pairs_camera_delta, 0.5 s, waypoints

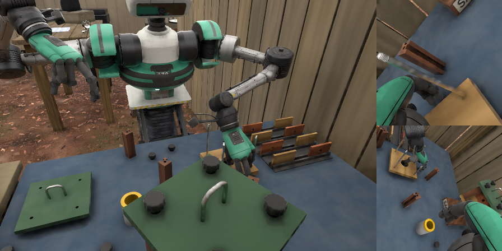R -280 -80 558, -4 92 39, 97 13 -22, 96, tips 15 -12 123, 23 106 124, 6 106 125, -10 40 67, -21 39 60. L 149 143 710, 16 82 55, -33 -48 81, 68, tips 15 -5 124, 23 -89 126, 6 -89 125, -10 -40 66, -21 -38 60. Base. Camera 513, 0 -86 -51

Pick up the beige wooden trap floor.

R: position x=+0 y=+0 z=+0 rotation rx=-0.8 ry=-0.1 rz=+0.1 thumb thumb_x=+0 thumb_y=+0 thumb_z=+0 index index_x=+0 index_y=+0 index_z=+0 ring ring_x=+0 ring_y=+0 ring_z=+0 little little_x=+1 little_y=-1 little_z=+1 | L: position x=+0 y=+1 z=+1 rotation rx=-0.3 ry=+0.4 rz=+0.4 grip=-9 thumb thumb_x=+0 thumb_y=-5 thumb_z=+0 index index_x=+0 index_y=+4 index_z=+0 middle middle_x=+1 middle_y=+5 middle_z=+0 ring ring_x=+0 ring_y=+0 ring_z=+1 little little_x=+1 little_y=+0 little_z=+1 | base forward=+0 left=-1 turn_left=+0.0
